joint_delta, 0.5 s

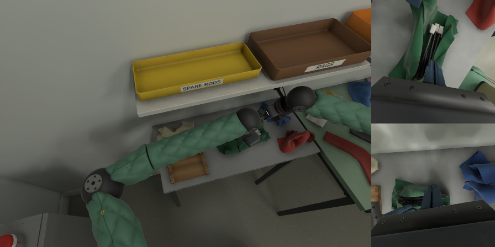R joints 83 53 -77 113 79 -74 45, 786 -191 83, 34 28 -90, 29 -94 -18, 2. L joints 86 26 -84 109 84 -78 10, 703 -102 50, 9 -28 -96, -95 -30 0, 2. Torso joints 452. Base. Camera 417 211 748, 52 -9 -85, -21 -98 -3

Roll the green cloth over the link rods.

R500500500500501501499498 L478531531526480564493498 B500500500
